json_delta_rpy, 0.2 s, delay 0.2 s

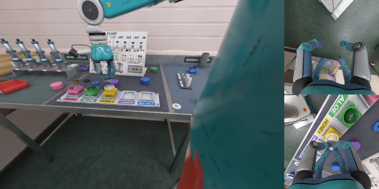R 474 -294 107, 0 0 -100, 41 -91 0, 8, tips 0 -12 120, 10 0 120, 0 10 120, -11 0 120. L 334 218 136, 1 0 -100, -100 1 -1, 59, tips 0 36 123, 36 0 123, 0 -36 123, -36 0 123. Base. Head -54 34. Camera 128 -71 277, 48 -67 -57, -81 -58 0

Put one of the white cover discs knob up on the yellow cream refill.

{"right": {"position": {"x": 0.6, "y": 0.3, "z": -1.4}, "grip": 0.00}}
